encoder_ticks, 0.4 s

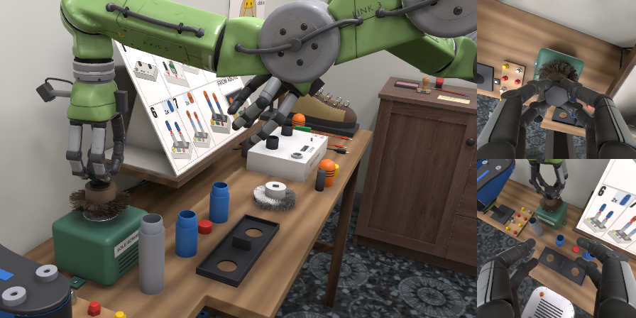R joints -44 -37 85 64 143 89 -100, 472 110 264, 56 28 -78, 45 -90 0, 64, tips 18 -40 147, 18 40 147, -18 40 147, -18 -40 147. L joints 3 51 2 46 137 123 -123, 673 232 179, -1 0 -100, 23 -97 0, 12, tips 20 13 144, 18 -15 145, -18 -16 145, -18 15 145. Torso joints 774. Base. Camera 239 798 492, 30 -88 -38, -93 -35 7
1553,1622,3016,2781,3673,3059,913,64,18,-40,147,18,40,147,-18,40,147,-18,-40,147,2085,2625,2072,2574,3610,3448,650,12,20,13,144,18,-15,145,-18,-16,145,-18,15,145,774,0,0,2048

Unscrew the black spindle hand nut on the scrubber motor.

1553,1622,3016,2781,3674,3058,913,64,18,-40,147,18,40,147,-18,40,147,-18,-40,147,2084,2634,2046,2596,3610,3450,1266,0,19,-8,132,18,19,125,-18,19,124,-18,-19,125,774,0,0,2048
